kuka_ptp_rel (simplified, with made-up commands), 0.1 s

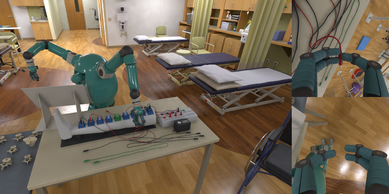R joints 114 98 -98 120 -71 83 -48, 369 -342 259, -1 2 -100, 0 -100 -2, 19, tips 0 -18 130, 12 17 131, -12 18 130. L joints 20 136 -84 110 -77 4 71, 151 732 145, 21 40 -89, 17 88 44, 2, tips 0 11 129, 12 -8 130, -12 -9 130. Torso joints 475. Base. Camera 865 1336 912, -69 -54 -49, -63 78 2

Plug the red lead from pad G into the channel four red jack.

R: PTP_REL {A1 -0.01, A2 0.06, A3 0.00, A4 0.02, A5 0.00, A6 -0.01, A7 -0.04}
R: GRIP(18.8)
L: PTP_REL {A1 -7.95, A2 1.37, A3 2.22, A4 0.57, A5 1.93, A6 -4.31, A7 -1.23}
L: GRIP(0.0)
